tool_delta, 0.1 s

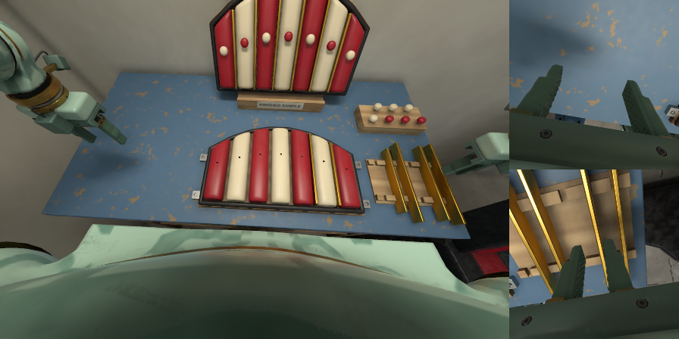R 497 384 171, -1 100 0, 100 1 -5, 22. L -364 346 239, 0 100 0, 100 0 -6, 68. Base. Head 3 66. Camera 472, 0 91 41, 100 0 0

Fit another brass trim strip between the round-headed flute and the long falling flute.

R499533522499500500500 L500500500 B500500500
